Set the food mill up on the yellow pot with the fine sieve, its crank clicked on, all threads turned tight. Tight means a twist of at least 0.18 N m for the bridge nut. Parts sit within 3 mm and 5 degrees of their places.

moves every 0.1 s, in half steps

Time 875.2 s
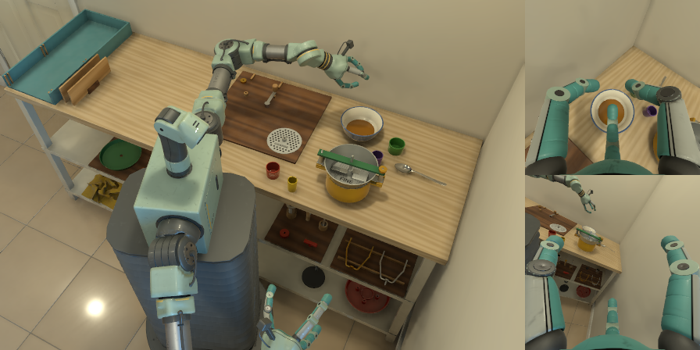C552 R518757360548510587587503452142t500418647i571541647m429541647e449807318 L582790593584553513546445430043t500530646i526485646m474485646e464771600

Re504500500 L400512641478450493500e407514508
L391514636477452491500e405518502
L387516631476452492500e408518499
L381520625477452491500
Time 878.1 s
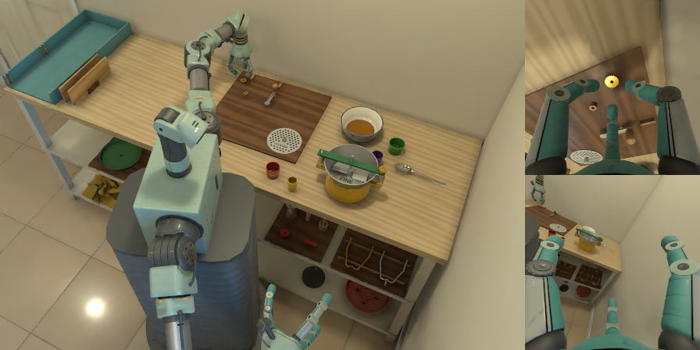C552 R518757360548510587587503452142t500418647i571541647m429541647e450807318 L474838660500600500531500595043t500530646i526485646m474485646e439772600

hold
hold
L499496496
hold
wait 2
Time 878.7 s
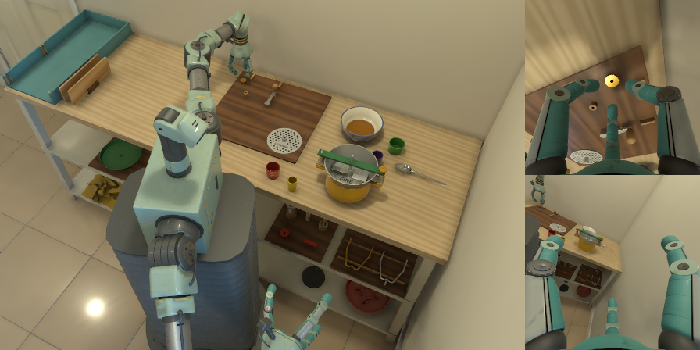C552 R518757360548510587587503452142t500418647i571541647m429541647e450807318 L474838660500600500531500595043t500530646i526485646m474485646e438772600

hold
L497510499
L499524498
L499544498
L501556497
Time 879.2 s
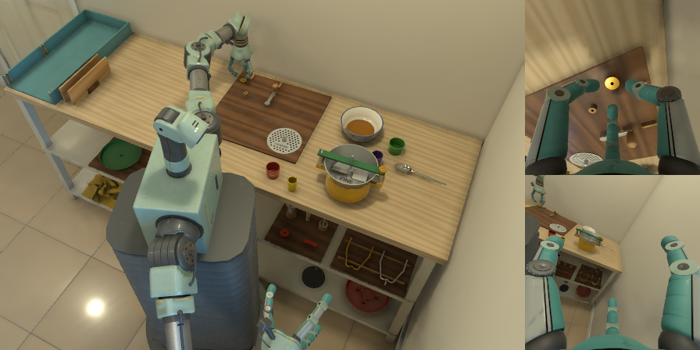C552 R518757360548510587587503452142t500418647i571541647m429541647e450807318 L474841660500600500531500595043t500530646i526485646m474485646e439773600

L499556498
L499546498
L497528499
L499512496500500500500
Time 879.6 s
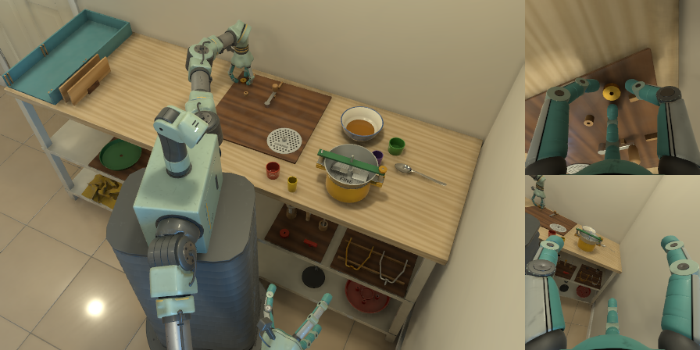C552 R519757360548510587587503452142t500418647i571541647m429541647e450807318 L475850659500600500531500595043t500530646i526485646m474485646e440776600

hold
hold
hold
hold
Lt500495500i497502500m504502500
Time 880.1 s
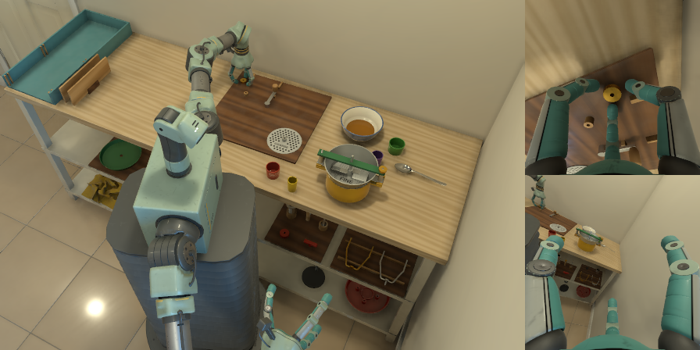C552 R518757360548510587587503452142t500418647i571541647m429541647e450807318 L475850659500600500531500595043t500530646i526485646m474485646e440777600

hold
Lm504502500
Lt500495500i497502500m504502500
Li497502500m504502500
